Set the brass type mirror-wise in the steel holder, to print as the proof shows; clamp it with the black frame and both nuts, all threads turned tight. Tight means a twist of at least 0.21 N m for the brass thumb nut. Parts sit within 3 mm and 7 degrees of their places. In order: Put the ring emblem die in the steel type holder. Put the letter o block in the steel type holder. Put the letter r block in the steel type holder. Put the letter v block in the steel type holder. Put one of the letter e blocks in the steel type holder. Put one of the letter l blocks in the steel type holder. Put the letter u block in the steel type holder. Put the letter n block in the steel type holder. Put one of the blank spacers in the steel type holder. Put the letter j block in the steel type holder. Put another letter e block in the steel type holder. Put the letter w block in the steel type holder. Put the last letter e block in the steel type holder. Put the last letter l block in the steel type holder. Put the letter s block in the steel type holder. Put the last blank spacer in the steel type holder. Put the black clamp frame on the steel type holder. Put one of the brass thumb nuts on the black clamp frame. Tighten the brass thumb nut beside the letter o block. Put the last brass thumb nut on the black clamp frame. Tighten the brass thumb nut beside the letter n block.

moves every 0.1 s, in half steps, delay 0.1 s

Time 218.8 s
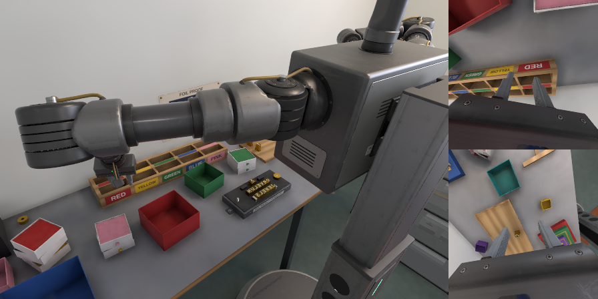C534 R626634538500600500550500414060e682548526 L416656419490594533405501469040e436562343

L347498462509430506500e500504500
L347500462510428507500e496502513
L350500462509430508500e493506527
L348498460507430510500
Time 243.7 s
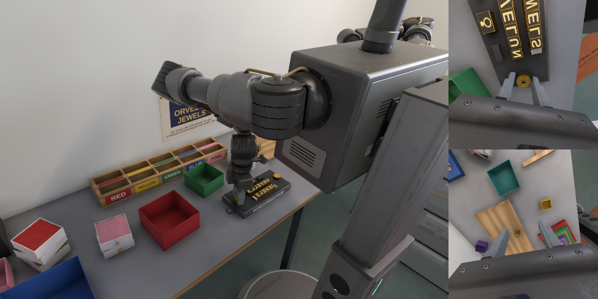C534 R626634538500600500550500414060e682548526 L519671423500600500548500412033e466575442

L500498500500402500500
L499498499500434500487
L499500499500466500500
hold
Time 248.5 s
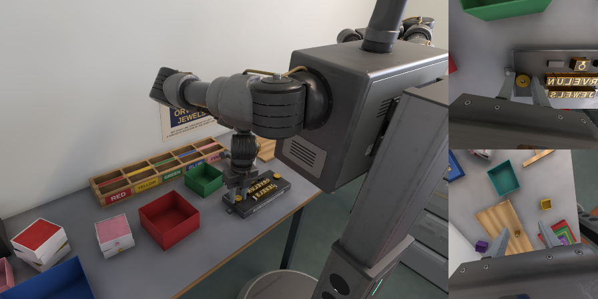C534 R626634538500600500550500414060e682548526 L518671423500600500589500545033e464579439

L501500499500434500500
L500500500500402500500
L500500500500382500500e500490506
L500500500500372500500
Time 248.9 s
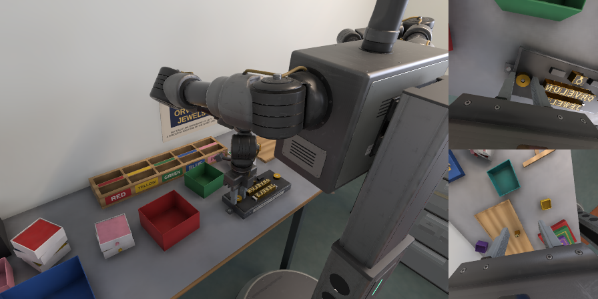C534 R626634538500600500550500414060e682548526 L518671423500600500566500575033e464579439

L500500500500370500500
L500500500500370500500e501488507
L500500500500368500500
L500498500500368500500
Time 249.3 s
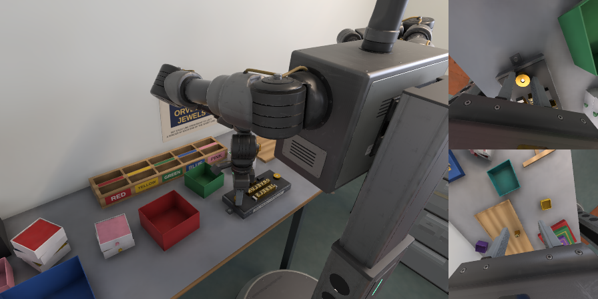C534 R626634538500600500550500414060e682548526 L518671423500600500487500599033e465577440

L501500499500370500500e506490508
L500500497500370500500
L499500499500370500500e499508493
L500498500500370500500
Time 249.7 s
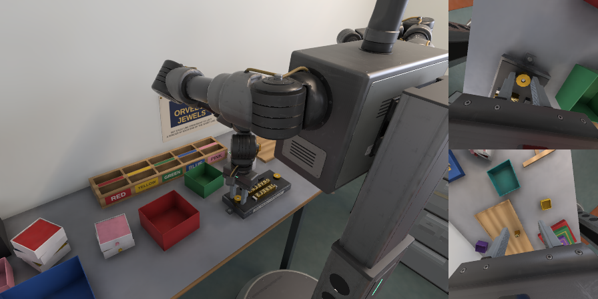C534 R626634538500600500550500414060e682548526 L519671423500600500416500554033e466575442

L500500500500370500500
L500500500501370501500
L500500500501368501500
L500500500500370500500
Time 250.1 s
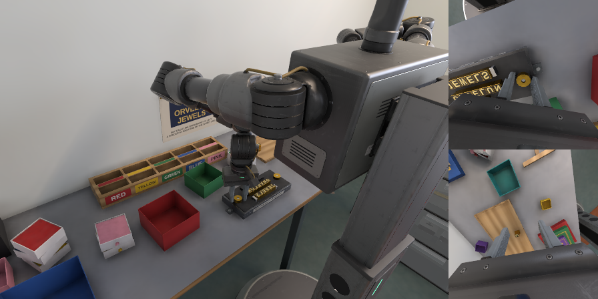C534 R625634538500600500550500414060e682548526 L518671423500600500408500461033e466576442

L500500500500370500500e493506496
L499500499500370500500
L500500497500370500500
L500500500500370500500
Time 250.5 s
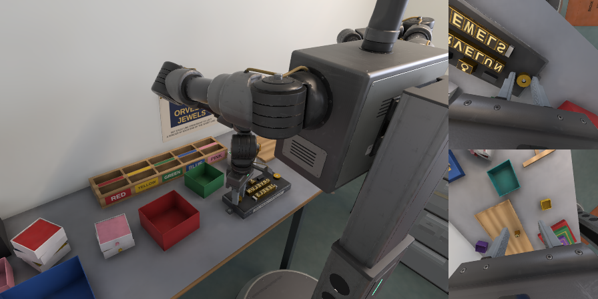C534 R626634538500600500550500414060e682548526 L519671423500600500460500408033e465576441

L501500501500368500500
L501500501500368500500
L500500500500378500500
L499500499499398499500e493506490
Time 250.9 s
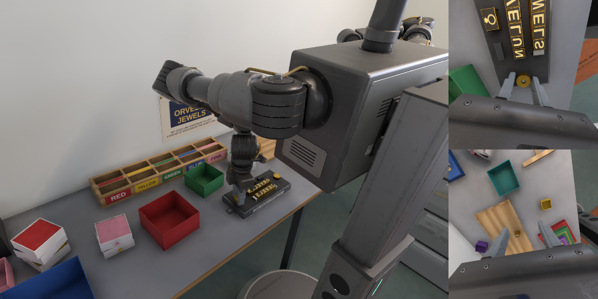C534 R626634539500600500550500414060e682548526 L519671423500600500553500416033e466575442

L499500499499426499487
L500500497500460500500e493512493
hold
L500500500
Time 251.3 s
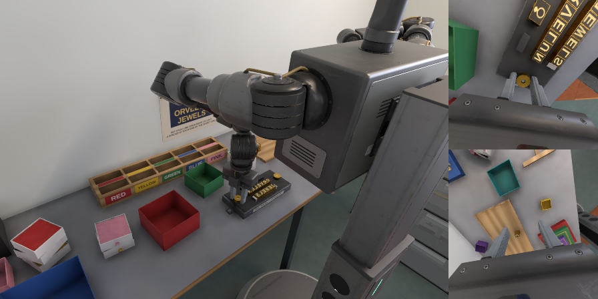C534 R626634538500600500550500414060e682548526 L518671423500600500584500445027e465576441

L500500500500510500500
L500500500500534500493
L500500500500566500504
L500500500500598500500
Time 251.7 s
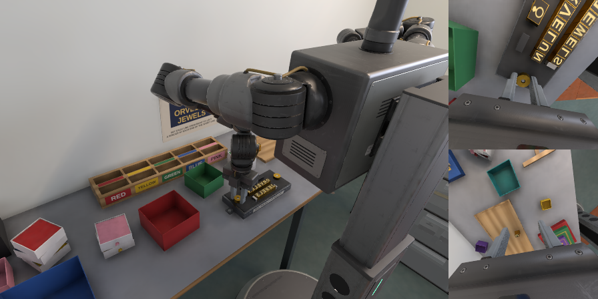C534 R626634538500600500550500414060e682548526 L518671423500600500576500435026e465577440

L500500500500618500500
L500500500500628500500
L500500500500630500500e499506496
L500500500500630500500
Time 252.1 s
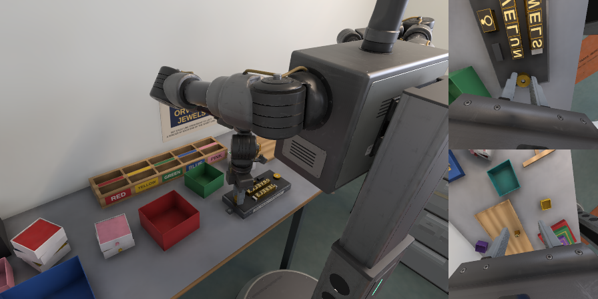C534 R626634538500600500550500414060e682548526 L519671423500600500520500402026e464579439

L500500500500632500500
L500500500500632500500
L500500500500632500500e496506496
L501500501500630500500e500494506
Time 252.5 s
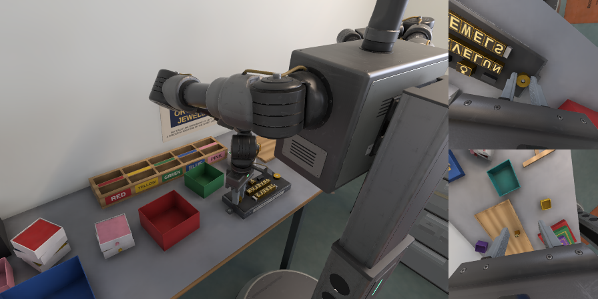C534 R626634538500600500550500414060e682548526 L518671422500600500430500429026e463581438

L501500501500630500500e506486511
L501500501500628500500
L501500501500630500500e497500500
L501500501500630500500
